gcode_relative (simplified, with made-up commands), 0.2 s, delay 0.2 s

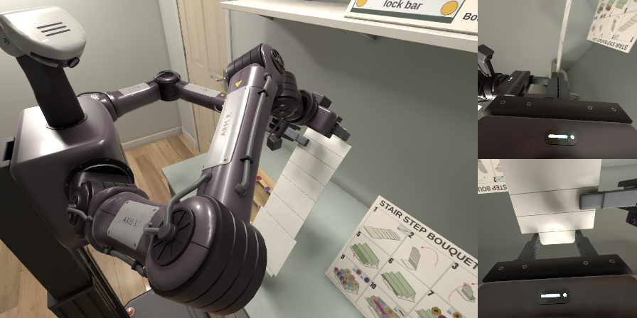R 575 -284 474, 80 1 -60, -1 100 0, 64. L 544 -235 424, 1 -100 0, 81 1 -59, 1. Base. Camera 117 -637 787, 40 70 -59, 85 -52 -4

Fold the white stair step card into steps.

T1 G91 G1 X-5.8 Y27.5 Z1.4 A0.0 B-0.6 C1.0 S54.7
T2 G91 G1 X-2.8 Y26.9 Z-1.5 A0.0 B-2.0 C0.5 S0.0
